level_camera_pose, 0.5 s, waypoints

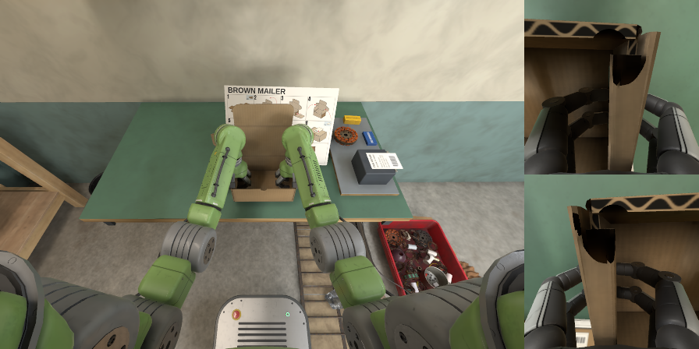R 109 686 440, 2 100 0, -100 2 0, 4, tips 19 -11 130, 18 10 130, -18 10 130, -18 -11 129. L -100 687 439, -2 100 0, -100 -2 -1, 5, tips 18 12 129, 18 -9 129, -18 -9 129, -18 11 130. Base. Head 0 54. Camera 701, 0 81 58, 100 0 0
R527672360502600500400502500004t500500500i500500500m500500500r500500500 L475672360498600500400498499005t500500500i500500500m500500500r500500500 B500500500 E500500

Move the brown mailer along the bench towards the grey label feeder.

R526674361502600500400502500000t500506497i500487492m500489494r500511494 L474674360498600500400498499000t500494496i500510494m500510494r500488494
